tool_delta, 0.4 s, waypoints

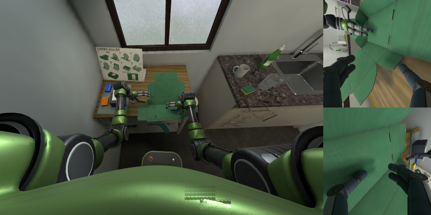R 72 826 430, -71 69 11, -69 -72 10, 47, tips 0 -31 145, 12 33 147, -12 33 147. L -130 775 497, 86 50 7, -50 87 -4, 99, tips 0 59 146, 12 -57 147, -12 -57 147. Base. Camera 864, 0 88 47, 100 0 0

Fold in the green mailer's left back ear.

R501495505500500500525t500475501i500500500m500500500 L481511524500500500501t500500500i500500500m500500500
